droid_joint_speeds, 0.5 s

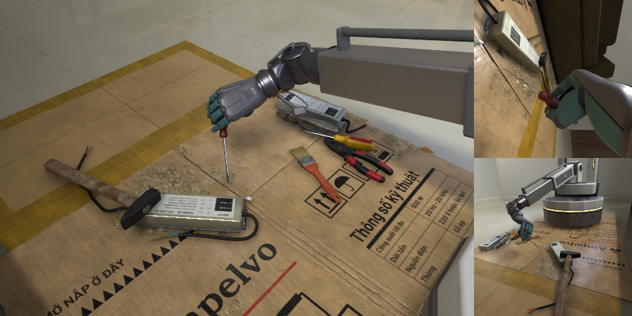R joints 15 70 262 -113 67 35, 830 -24 123, 62 22 -76, -6 97 23, 1, tips 15 34 120, 21 55 121, 4 44 121, -13 48 120, -28 50 106. Torso joints 10. Camera 325 434 655, 51 -53 -68, -72 -69 0

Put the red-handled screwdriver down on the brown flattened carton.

[0.04, 0.03, 0.006, -0.34, 0.04, 0.52, 1.00, 0.000, 0.000, 0.000, 0.000, 0.000, 0.000, 0.000, 0.000, 0.000, 0.000, 0.000, 0.000, 0.000, 0.000, 0.000, 0.000]
